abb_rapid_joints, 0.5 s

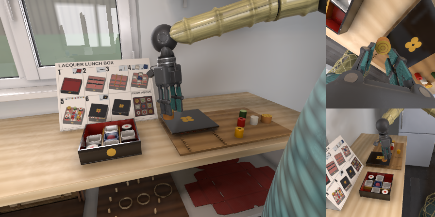R joints 119 12 71 99 -58 -81 44, 625 141 124, -11 -8 -99, 56 -83 0, 38. Torso joints 526. Base. Camera 29 233 356, 93 -10 -36, -11 -99 -3
MoveAbsJ [118.7,11.9,71.3,99.1,-57.9,-80.6,43.9], vmax, fine, tool0;
g_MoveTo 37.9;
Set_torso [526.1];
Set_base [0.0,0.0,0.0];

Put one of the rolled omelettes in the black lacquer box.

MoveAbsJ [115.9,-1.1,74.2,84.9,-57.6,-83.3,36.0], vmax, fine, tool0;
g_MoveTo 34.2;
Set_base [0.0,0.1,0.0];
